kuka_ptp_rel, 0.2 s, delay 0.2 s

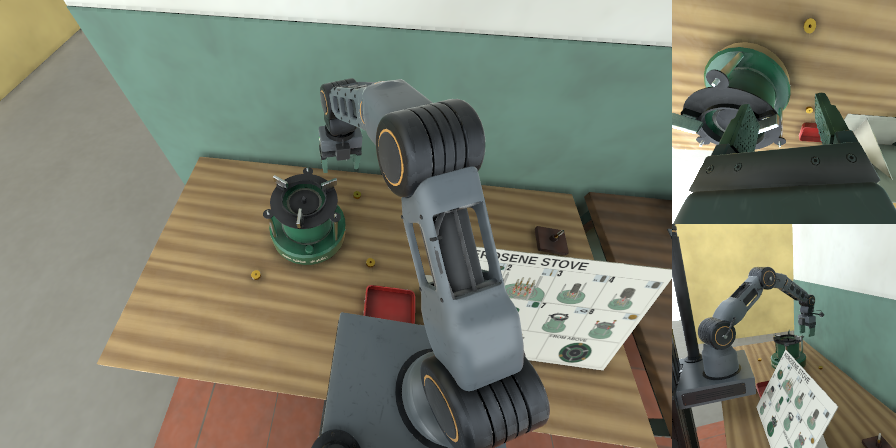R joints -27 46 75 0 59 10, 553 255 228, 0 -1 -100, 31 -95 1, 70. Torso joints 587. Base. Head 9 58. Camera 7 178 820, 52 8 -85, 16 -99 0

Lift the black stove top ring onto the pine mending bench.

PTP_REL {A1 -4.78, A2 -2.82, A3 5.08, A4 0.03, A5 -2.17, A6 8.76}
